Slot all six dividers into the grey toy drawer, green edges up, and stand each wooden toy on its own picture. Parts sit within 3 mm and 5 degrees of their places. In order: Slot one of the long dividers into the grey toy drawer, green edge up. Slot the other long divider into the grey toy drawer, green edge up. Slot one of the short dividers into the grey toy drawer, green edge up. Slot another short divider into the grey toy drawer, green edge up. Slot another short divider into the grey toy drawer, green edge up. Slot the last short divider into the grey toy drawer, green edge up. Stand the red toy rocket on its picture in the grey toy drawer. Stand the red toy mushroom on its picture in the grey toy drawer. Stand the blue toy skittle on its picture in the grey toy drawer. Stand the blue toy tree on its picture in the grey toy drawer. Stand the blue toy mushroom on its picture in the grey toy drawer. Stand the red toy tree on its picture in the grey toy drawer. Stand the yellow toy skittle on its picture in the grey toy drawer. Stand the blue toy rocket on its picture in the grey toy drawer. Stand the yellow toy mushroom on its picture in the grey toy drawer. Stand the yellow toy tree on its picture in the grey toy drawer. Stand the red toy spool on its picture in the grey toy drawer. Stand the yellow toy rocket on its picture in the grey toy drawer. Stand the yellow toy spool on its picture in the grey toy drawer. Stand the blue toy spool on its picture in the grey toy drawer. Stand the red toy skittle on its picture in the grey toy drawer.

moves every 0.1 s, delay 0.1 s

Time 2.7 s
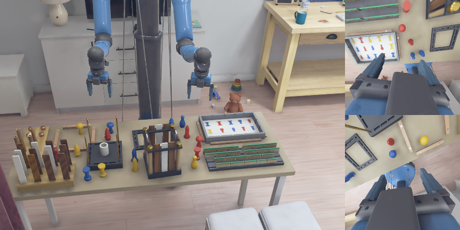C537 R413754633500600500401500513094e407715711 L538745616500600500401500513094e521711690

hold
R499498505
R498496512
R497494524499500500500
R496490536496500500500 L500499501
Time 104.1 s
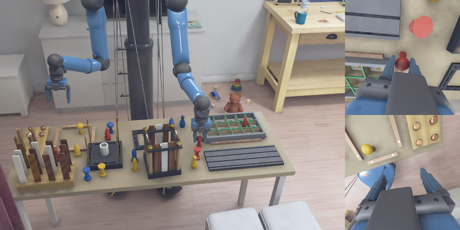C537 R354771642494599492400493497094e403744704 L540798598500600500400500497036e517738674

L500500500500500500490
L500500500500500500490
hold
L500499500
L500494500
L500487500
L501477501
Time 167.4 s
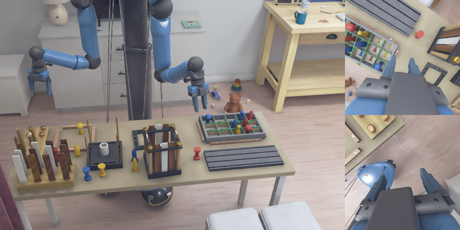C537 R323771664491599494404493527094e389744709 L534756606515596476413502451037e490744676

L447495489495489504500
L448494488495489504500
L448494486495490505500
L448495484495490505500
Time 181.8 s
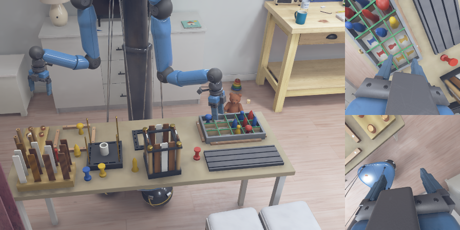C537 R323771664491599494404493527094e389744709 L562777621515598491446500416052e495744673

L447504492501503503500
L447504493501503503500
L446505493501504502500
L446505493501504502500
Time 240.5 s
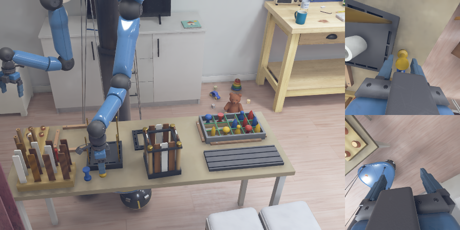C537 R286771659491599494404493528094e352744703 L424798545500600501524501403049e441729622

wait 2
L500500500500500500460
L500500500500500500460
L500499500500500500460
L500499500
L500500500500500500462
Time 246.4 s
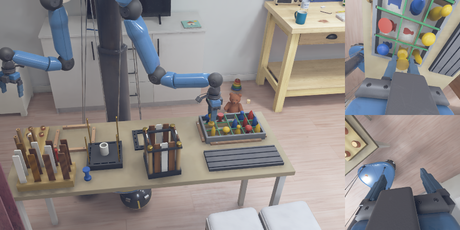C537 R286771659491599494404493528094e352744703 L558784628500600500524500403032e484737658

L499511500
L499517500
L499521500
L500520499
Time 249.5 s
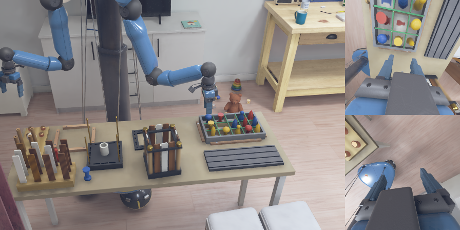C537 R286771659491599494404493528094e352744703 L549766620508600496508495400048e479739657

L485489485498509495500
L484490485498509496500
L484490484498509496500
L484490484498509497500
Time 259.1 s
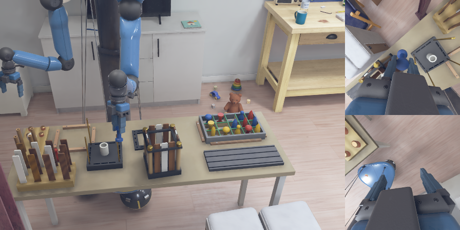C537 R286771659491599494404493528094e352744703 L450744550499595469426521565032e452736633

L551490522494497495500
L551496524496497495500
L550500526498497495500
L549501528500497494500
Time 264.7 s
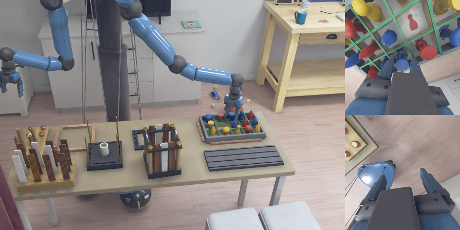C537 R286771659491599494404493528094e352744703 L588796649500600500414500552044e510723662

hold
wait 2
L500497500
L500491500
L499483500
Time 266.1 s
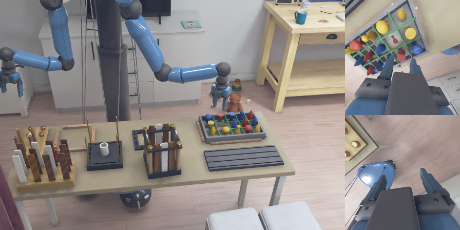C537 R286771659491599494404493528094e352744703 L563774637501600500414501552044e487737660

L452490477498500497500
L452490476497500495500
L452491476496500495500
L453491476495500495500
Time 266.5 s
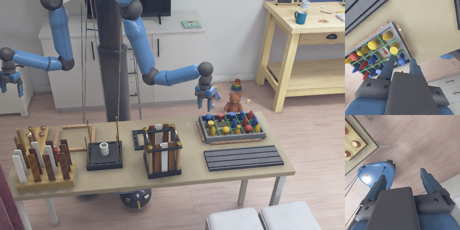C537 R286771659491599494404493528094e352744703 L542770627507600497415508552044e470742662

L453491475495500497500
L453492475496500498500
L452492475496500499500
L452492475495500500500
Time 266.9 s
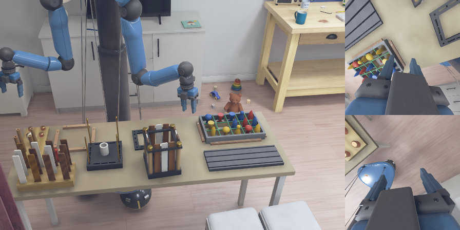C537 R286771659491599494404493528094e352744703 L522766616513599491415516551044e458744667

L452492475495501501500
L451493476495501501500
L450493476495500502500
L450493476495500503500
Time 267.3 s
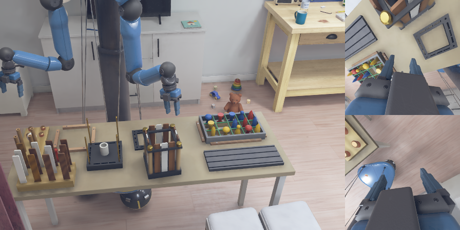C537 R286771659491599494404493528094e352744703 L503763607513598484416519550044e453744671

L450493476495501503500
L450493476496501504500
L450493477496501504500
L449492478496501504500
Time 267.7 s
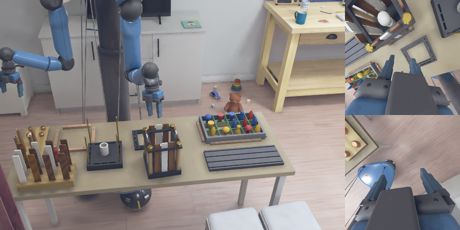C537 R286771659491599494404493528094e352744703 L479759595508597477415519549044e452744673

L448492478496501505500
L448492478496501506500
L448493480497501506500
L448493481498501506500
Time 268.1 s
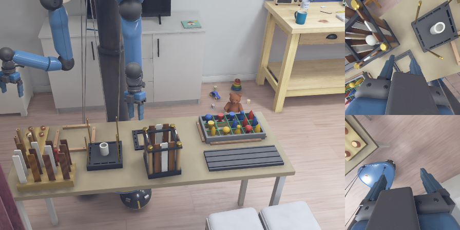C537 R286771659491599494404493528094e352744703 L459756587503596472415517549044e453744669

L447495482499501506500
L447497482500500505500
L446499484501500505500
L446501485502501504500
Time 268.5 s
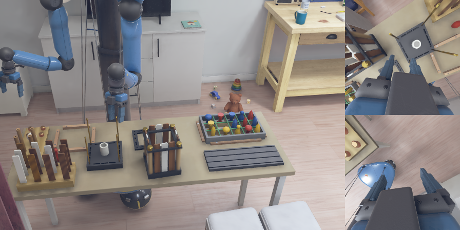C537 R286771659491599494404493528094e352744703 L434754578495596471414511550044e449743658

L446504487504501503500
L446506489506501502500
L446508490507500501500
L447511491508500500500
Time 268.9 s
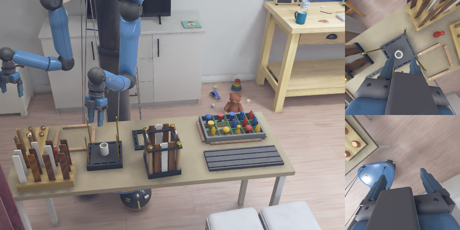C537 R286771659491599494404493528094e352744703 L411756573492597478414504551044e441740647

L448513493509500498500
L448515495510501496500
L449518497511500495500
L451521498510500495500
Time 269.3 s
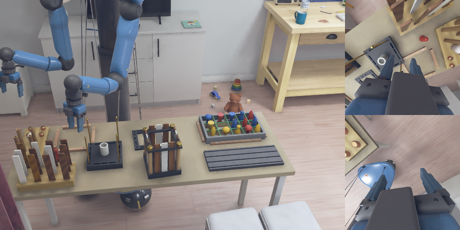C537 R286771659491599494404493528094e352744703 L388762570496600492414501552044e428733635

L454526499506500497500
L458531499
L468535500
L478535500
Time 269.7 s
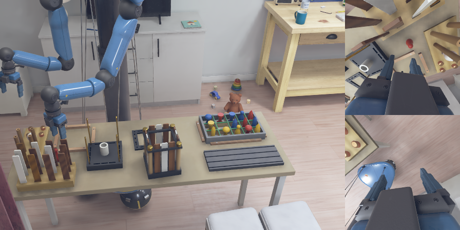C537 R286771659491599494404493528094e352744703 L369774569501600500414500551044e418727630

L488528499
L495519499
L498511500
L499505500
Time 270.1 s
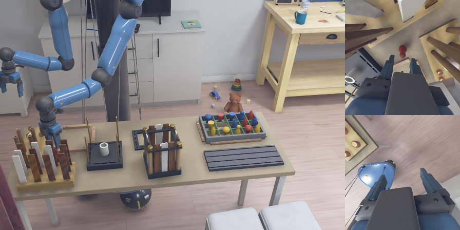C537 R286771659491599494404493528094e352744703 L365785569500600500414500551044e417726630

hold
hold
L500500500
hold
L500501500
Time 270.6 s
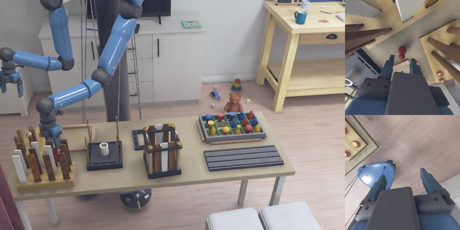C537 R286771659491599494404493528094e352744703 L365786569500600500414500551044e417726630

L500506500
L500513500
L501519500
L501521500
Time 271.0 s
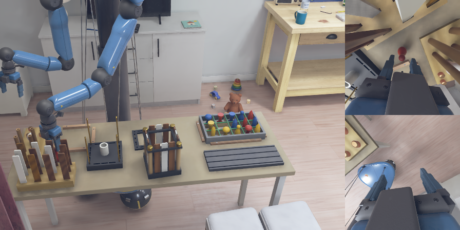C537 R286771659491599494404493528094e352744703 L365790569500600500414500551044e416726630

L500515500
L499507499
L500502500
hold
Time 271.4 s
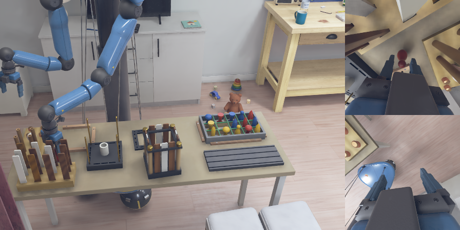C537 R286771659491599494404493528094e352744703 L365796569500600500414500551044e416725629

hold
L500500500
L500500500500500500460
L500500500500500500460
L500499500500500500460
hold
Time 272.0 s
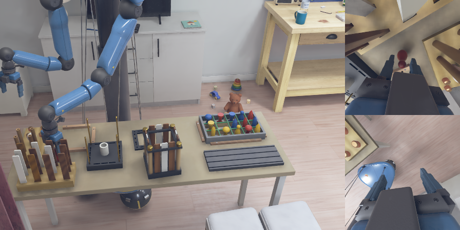C537 R286771659491599494404493528094e352744703 L365796569500600500414500551044e416725629

L500500500500500500463
L500500500
hold
hold
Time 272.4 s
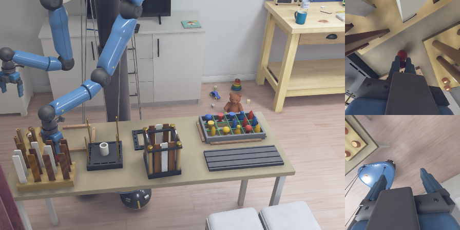C537 R286771659491599494404493528094e352744703 L365796569500600500414500551018e416725629

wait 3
L500499500
L500497500
L500491500
L501482500
L506468501
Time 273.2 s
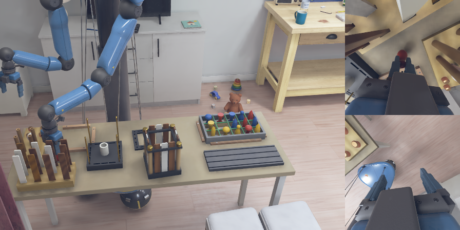C537 R286771659491599494404493528094e352744703 L365793569500600500414500551018e417726630

L512455502
L521452503500499500500
L529455503500497500500
L537461504498497501500
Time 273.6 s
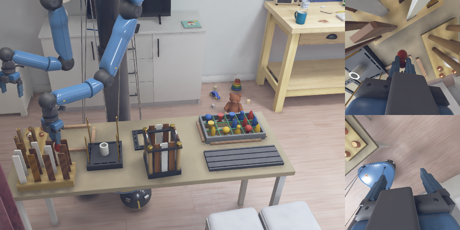C537 R286771659491599494404493528094e352744703 L371774570499600499414500550018e422730632

L542466504496497503500
L546471504492497505500
L548475504488496506500
L550479506488496506500
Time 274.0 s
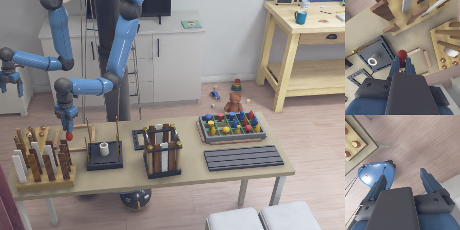C537 R286771659491599494404493528094e352744703 L387761571494599492412499547018e430735638

L551482507489496504500
L552485508491496502500
L554489509493496500500
L554492510494496499500
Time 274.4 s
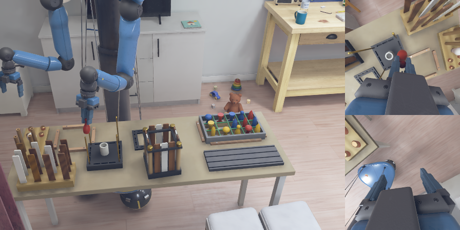C537 R286771659491599494404493528094e352744703 L412752575489596473409501541018e445742653

L555495511495495498500
L556499513497495496500
L556502514499495495500
L555505515501495495500
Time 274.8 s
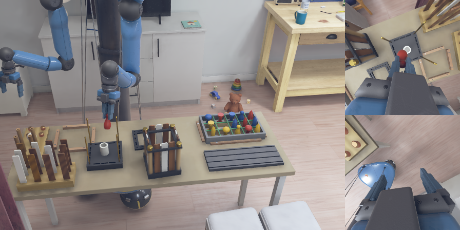C537 R286771659491599494404493528094e352744703 L436751581494594467407506535018e451744664

L555508515502495495500
L555509516502495495500
L555509517503495495500
L554509518504495495500
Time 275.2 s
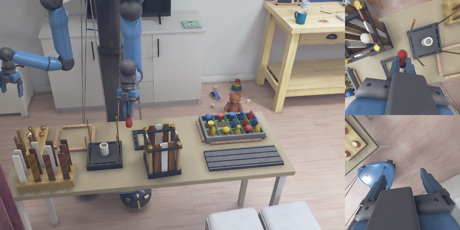C537 R286771659491599494404493528094e352744703 L456753587501595469405511529018e452744670

L554509518504496495500
L555509518504496496500
L554509518505495496500
L554509519505495497500
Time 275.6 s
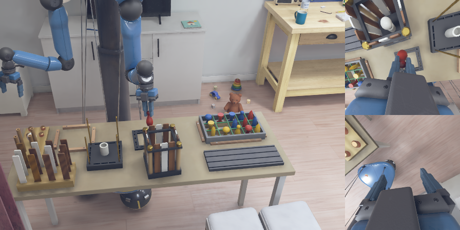C537 R286771659491599494404493528094e352744703 L483757596509596475404515523018e452744672

L554509519505495497500
L554509519505495498500
L553509520505496499500
L553508520505496499500
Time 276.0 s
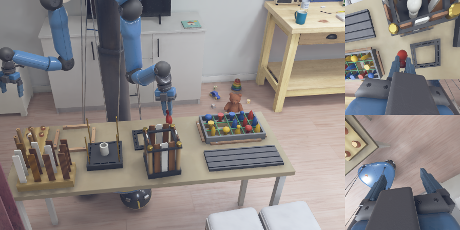C537 R286771659491599494404493528094e352744703 L506761605513598482403516518018e456744668

L553508520505496500500
L553509520505496501500
L553509520505496502500
L552509520505496503500
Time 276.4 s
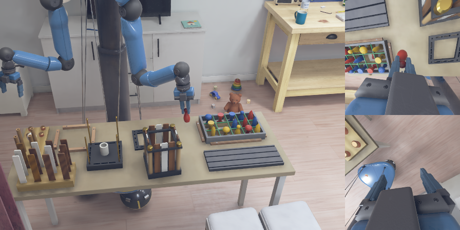C537 R286771659491599494404493528094e352744703 L528765613512599490402513514018e466743662

L552509519504495504500
L552509519505496506500
L551510519505496507500
L551512519503496505500
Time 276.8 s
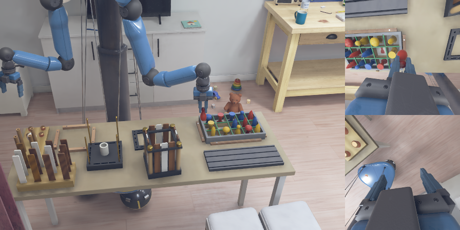C537 R286771659491599494404493528094e352744703 L550769622504600497400504508018e484737657

L550515518502496502500
L543518515501497500500
L535521511500497500500
L522520507
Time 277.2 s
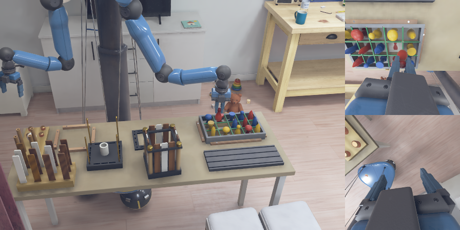C537 R286771659491599494404493528094e352744703 L570776629499600500400499503018e497731656

L511516504
L505511501
L502505500
L500502500
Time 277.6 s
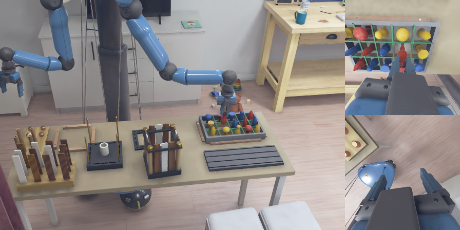C537 R286771659491599494404493528094e352744703 L574782631500600500400500502018e499730656

hold
hold
hold
L500505500
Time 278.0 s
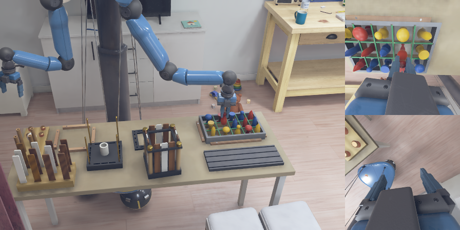C537 R286771659491599494404493528094e352744703 L574783631500600500400500502018e499730656

L499511500
L499517500
L499521500
L500519500500500499500
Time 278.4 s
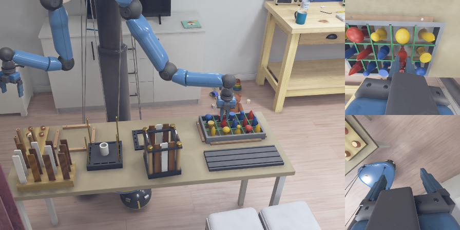C537 R286771659491599494404493528094e352744703 L574788631500600500400500502018e499730656

L500515500
L500509500
L500504500
hold
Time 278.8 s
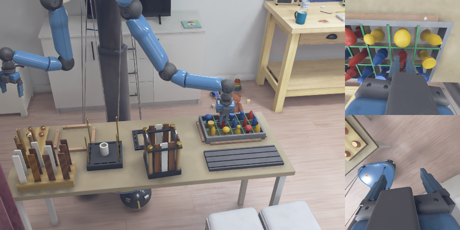C537 R286771659491599494404493528094e352744703 L574794630500600500400500502018e498730656

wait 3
L500501500500500500540
L500501500500500500540
L500501500500500500540
L500501500500500500540
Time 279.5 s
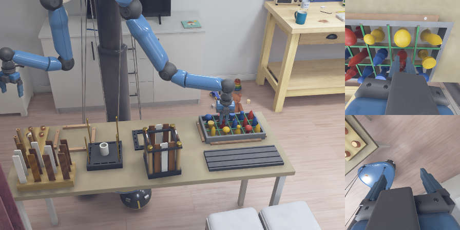C537 R286771659491599494404493528094e352744703 L574794630500600500400500502023e498730656

L500500500500500500530
L500499500
hold
hold
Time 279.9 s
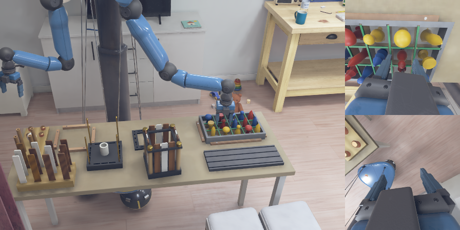C537 R286771659491599494404493528094e352744703 L574794630500600500400500502060e498730656

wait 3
L500499500
L500498500
L500493500
L500487500
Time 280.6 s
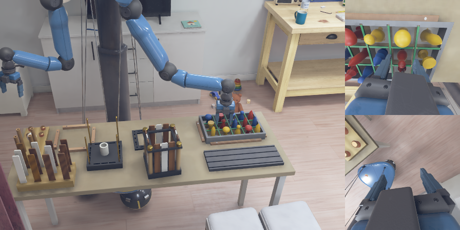C537 R286771659491599494404493528094e352744703 L574794630500600500400500502060e498730656

L500476500
L500468500
L500468500
L500473500
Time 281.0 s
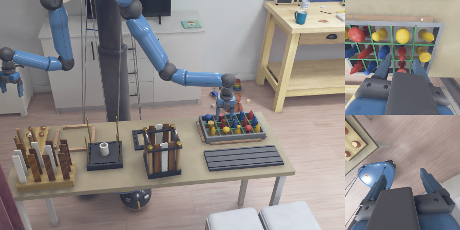C537 R286771659491599494404493528094e352744703 L574784630501600500400501502060e498730656

L500481500
L500488500
L500494500
L500497500
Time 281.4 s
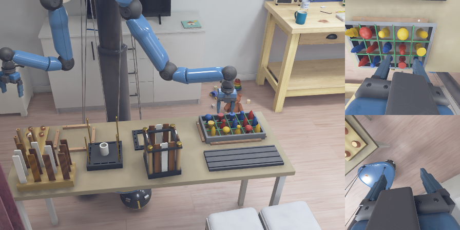C537 R286771659491599494404493528094e352744703 L574775630500600500400500502060e499730656

hold
hold
hold
hold
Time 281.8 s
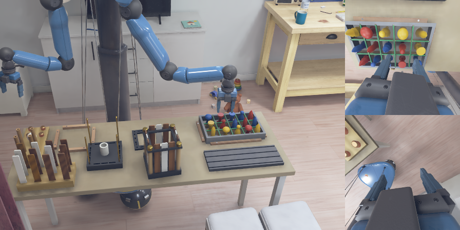C537 R286771659491599494404493528094e352744703 L574775630500600500400500502060e499730656

hold
hold
hold
hold
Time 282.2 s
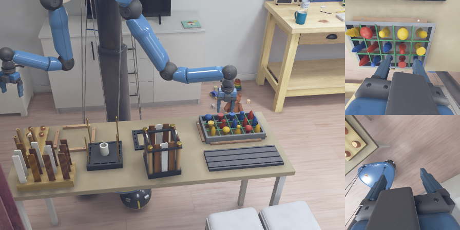C537 R286771659491599494404493528094e352744703 L574775630500600500400500502060e499730656

hold
hold
hold
hold
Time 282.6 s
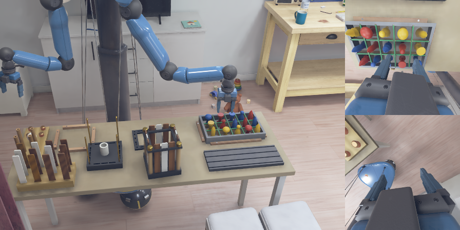C537 R286771659491599494404493528094e352744703 L574775630500600500400500502060e499730656

done
